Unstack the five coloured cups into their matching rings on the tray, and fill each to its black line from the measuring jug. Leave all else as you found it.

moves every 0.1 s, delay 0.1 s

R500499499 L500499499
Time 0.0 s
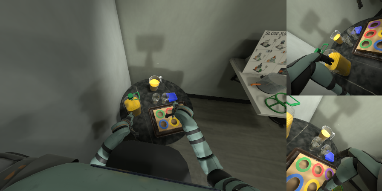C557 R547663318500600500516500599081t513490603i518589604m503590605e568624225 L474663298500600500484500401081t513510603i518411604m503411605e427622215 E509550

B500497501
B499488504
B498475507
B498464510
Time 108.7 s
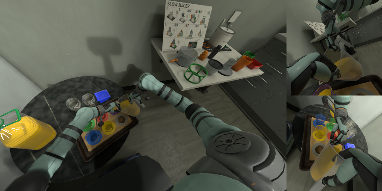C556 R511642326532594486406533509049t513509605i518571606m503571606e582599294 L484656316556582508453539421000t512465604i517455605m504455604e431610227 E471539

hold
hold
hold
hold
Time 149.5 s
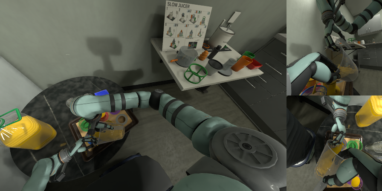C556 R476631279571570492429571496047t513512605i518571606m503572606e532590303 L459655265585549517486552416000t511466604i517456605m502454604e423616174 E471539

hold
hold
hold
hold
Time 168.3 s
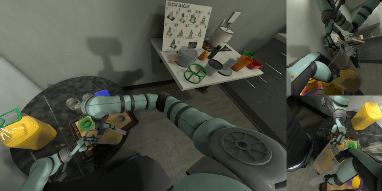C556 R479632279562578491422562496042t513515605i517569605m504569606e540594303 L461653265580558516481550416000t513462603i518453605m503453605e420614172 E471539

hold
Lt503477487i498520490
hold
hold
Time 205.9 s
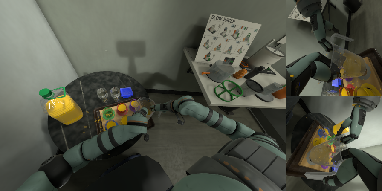C556 R543632312510596528401507513045t512511605i518567606m504569606e623581260 L515631303480596519442504418000t514464604i518455605m504454604e447605241 E471539

hold
hold
hold
hold
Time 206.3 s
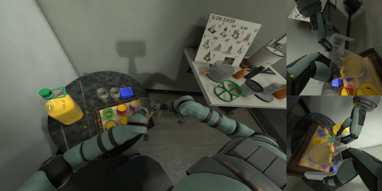C556 R543632312510596528401507513045t512510605i518567606m504569606e623581260 L515631303480596519442504418000t514464604i518455605m504454604e447605241 E471539

hold
hold
hold
hold
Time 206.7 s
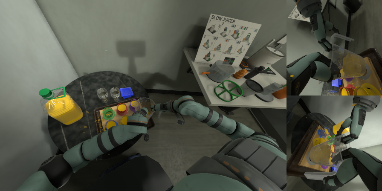C556 R543632312510596528401507513045t513511605i518567606m504569606e623581260 L515631303480596519442504418000t514464604i518455605m504454604e447605241 E471539

hold
hold
hold
hold
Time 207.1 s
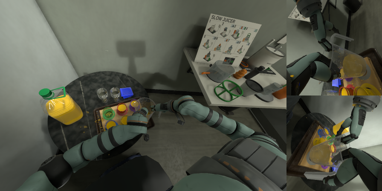C556 R543632312510596528401507513045t513511605i518567606m504569606e623581260 L515631303480596519442504418000t514464604i518455605m504454604e447605241 E471539

hold
hold
hold
hold
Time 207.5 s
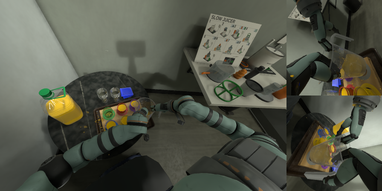C556 R543632312510596528401507513045t513511605i518567606m504569606e623581260 L515631303480596519442504418000t514464604i518455605m504454604e447605241 E471539

hold
hold
hold
hold
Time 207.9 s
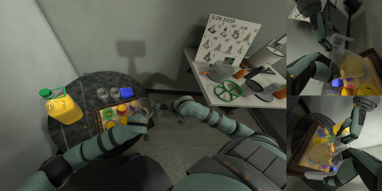C556 R543632312510596528401507513045t513511605i518567606m504569606e623581260 L515631303480596519442504418000t514464604i518455605m504454604e447605241 E471539

hold
hold
hold
hold
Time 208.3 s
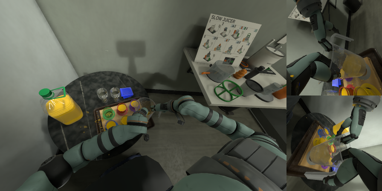C556 R543632312510596528401507513045t512511605i518567606m504569606e623581260 L515631303480596519442504418000t514464604i518455605m504454604e447605241 E471539

hold
hold
Li498519490
hold
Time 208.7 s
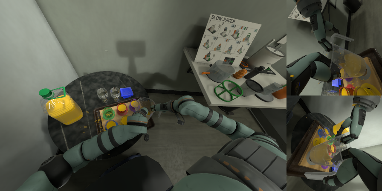C556 R543632312510596528401507513045t512511605i518567606m504569606e623581260 L515631303480596519442504418000t514464604i518455605m504454604e447605241 E471539

hold
hold
hold
hold
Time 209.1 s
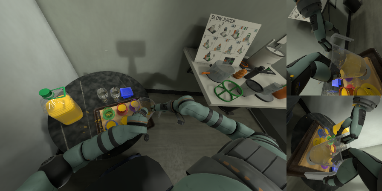C556 R543632312510596528401507513045t513511605i518567606m504569606e623581260 L515631302480596519442504418000t513464604i517455605m504454604e447605241 E471539

hold
hold
hold
hold
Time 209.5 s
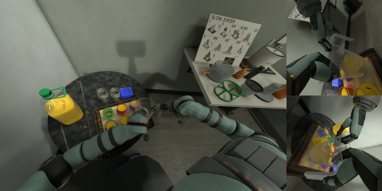C556 R543632312510596528401507513045t513511605i518567606m504569606e623581260 L515631303480596519442504418000t513464604i517455605m504454604e447605241 E471539

R500500498502500501500 L499501499501500500500
R500504499503500502500 L499504499503500501500
R499509499503500501500e495513489 L499509499504500501500
R499513499504500501500 L499514499504500501500
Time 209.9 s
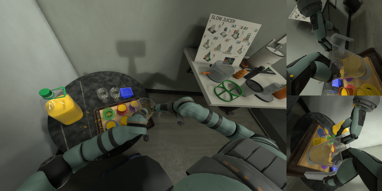C556 R543633312509595529401505513045t513511605i518567606m504569606e623582258 L515632303480596521442505419000t513464604i517455605m504454604e446606241 E471539

R499516499504500502500 L499517499504500501500
R500518499504500501500 L499519499503500501500
R500518499503500501500 L499519499502500501500e498501500
R500517499 L500518499
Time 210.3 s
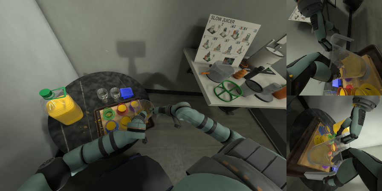C555 R543642313507594535401503513045t513511605i518567606m504569606e620589253 L515641303478594526442509419000t513464604i517455605m504454604e445607239 E471539

R500515499 L500516499501500500500
R500512499501500500500 L499513499
R499509499 L499509499
R500506499 L499506499
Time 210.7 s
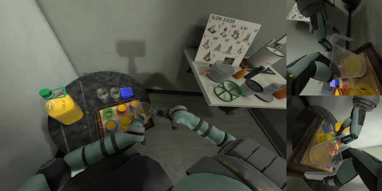C556 R543649313507593536401502514045t513511605i518567606m504569606e618592250 L515649303478594527442510419000t513464604i517455605m504454604e445607238 E471539

R500504499 L500504499
R500502499 L500503499
R500501499
R500501499 L499501500
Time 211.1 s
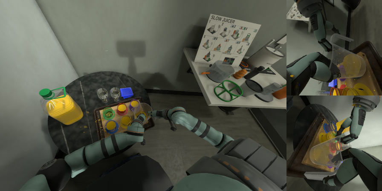C555 R543652313507593536401502514045t513510605i518567606m504569606e617594250 L515651303478594527442510419000t513464604i517455605m504454604e445608238 E471539

hold
hold
hold
hold
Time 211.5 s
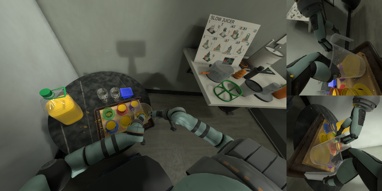C555 R543652313507593536401502514045t513510605i518567606m504568606e617594251 L515652303478594527442510419000t513464604i517455605m504454604e445608239 E471539

hold
hold
hold
hold
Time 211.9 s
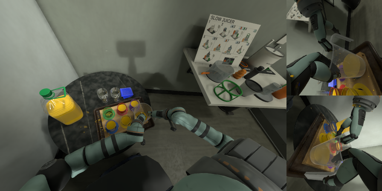C555 R543652313507593536401502514045t513510605i518567606m504568606e617594251 L515652303478594527442510419000t513464604i517455605m504454604e445608239 E471539

hold
hold
hold
hold
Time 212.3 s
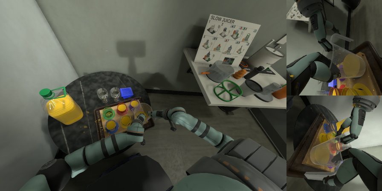C555 R543652313507593536401502514045t513510605i518567606m504568606e617594251 L515652303478594527442510419000t513464604i517455605m504454604e445608239 E471539

L499499500t502475487i499517492m500508496
R500499500 L499497500t501488495i500508497m500504498
L499489500t500501500i499500500m500499500
L499480500i499499500
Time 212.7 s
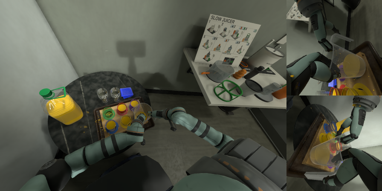C555 R543652313507593536401502514045t513510605i518567606m504568606e617594250 L515651303478594527442510419000t513465604i518455605m504454604e445608238 E471539

L499471499t500502500i499499500m500499500e498496505
L500469500t500499499i500501499m500501499e500494507
R500499499 L502477510496498498500t500500499i500499500m500499500e505491511
L504487519492496495500t500508500i500493500m500493500e507485519
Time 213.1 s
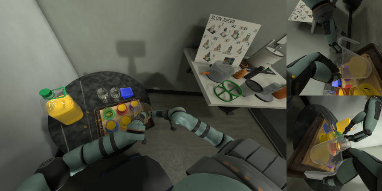C555 R543652313506593536401502513045t513510605i518567606m504568606e617593250 L515641303478594527442510419002t513467604i517453605m504453604e445606240 E471539

L505495525490495493500t499515501i500486501m500487501e506477527
L505499527490495493500t499519501i500482500m500485501e505472530
L503499522492496495500t499520500i501481500m500483501e505475523
L501498514495497496500t500520500i501481500m500481501e505483514
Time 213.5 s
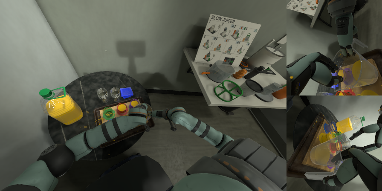C556 R543652313507593536401502513045t513510605i518567606m504568606e617594250 L517639313485598512448503415024t513478605i517442606m504442605e448597250 E471539

L501498506t500518500i501483500m500482500e503492506
hold
L500499499500500500500
hold
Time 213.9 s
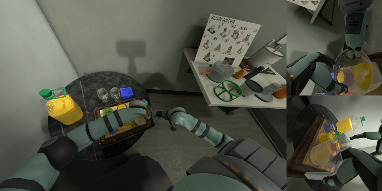C555 R543652313507593536401502514045t513510605i518567606m504568606e617594250 L518639317488599507451500413066t513500605i518421606m504422606e449593254 E471539

Rt501535490i499476494
L499498499t500504499i500495498m500498499
Lt500513497i500485494m500489497
Lt500523491i500476488m500483494
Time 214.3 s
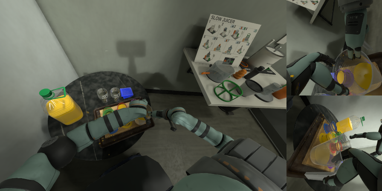C555 R543652313507593536401502514045t512510605i518567606m504568606e617594250 L518639317488599507451500413071t513502605i518419605m504419605e449593254 E471539

Lt500525486i500476486m500475488
Lt498518487i500483489m500482491
Lt500509491m500487492
Lm500493495
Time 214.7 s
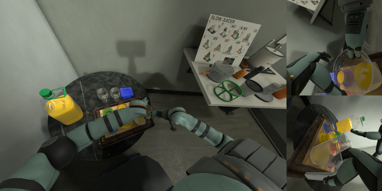C555 R543652313507593536401502514045t512510605i518567606m504568606e617594250 L518639317488599507451500413081t512528593i518393592m504396596e449593254 E471539

Lt501501498
Lt501498502i500503503m500503503
L501498497500497500500t500493506i500509507m500510508e502499502
L502499496500495500500t500489509i500513509m500512509e503498502
